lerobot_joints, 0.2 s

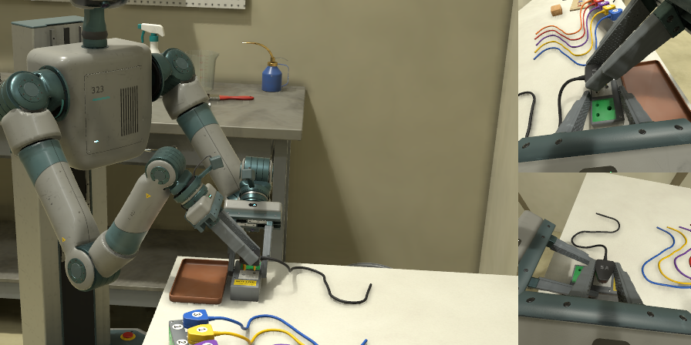R joints 34 2 -7 116 27 -106 168, 680 -93 885, 56 43 -71, 61 -80 0, 39. L joints 35 8 -35 108 -144 76 -3, 660 -82 837, 48 -64 -60, -80 -60 0, 60. Torso joints 618. Camera 1743 -1319 1609, -62 72 -32, 75 66 3
{"right_j1.pos": 33.9, "right_j2.pos": 1.5, "right_j3.pos": -7.3, "right_j4.pos": 116.0, "right_j5.pos": 27.2, "right_j6.pos": -105.6, "right_j7.pos": 167.8, "right_grip.pos": 30, "left_j1.pos": 34.9, "left_j2.pos": 7.7, "left_j3.pos": -34.6, "left_j4.pos": 107.9, "left_j5.pos": -143.9, "left_j6.pos": 76.4, "left_j7.pos": -3.4, "left_grip.pos": 47, "t1.pos": 618.4}

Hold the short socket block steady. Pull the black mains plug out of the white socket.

{"right_j1.pos": 34.4, "right_j2.pos": 1.5, "right_j3.pos": -7.1, "right_j4.pos": 116.1, "right_j5.pos": 27.4, "right_j6.pos": -106.1, "right_j7.pos": 167.9, "right_grip.pos": 23, "left_j1.pos": 35.6, "left_j2.pos": 7.5, "left_j3.pos": -35.0, "left_j4.pos": 107.8, "left_j5.pos": -144.0, "left_j6.pos": 77.8, "left_j7.pos": -2.9, "left_grip.pos": 39, "t1.pos": 618.0}
